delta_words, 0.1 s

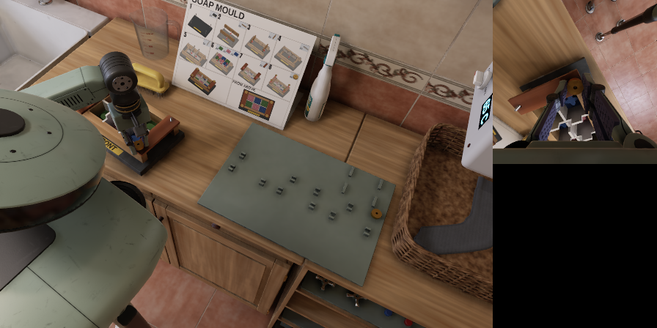R -239 809 613, 0 100 0, -87 0 -50, 25. Base. Camera 911, 6 82 57, 100 -7 0

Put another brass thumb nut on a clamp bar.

R left 1 down 1 cw 27 close 25 B500500500
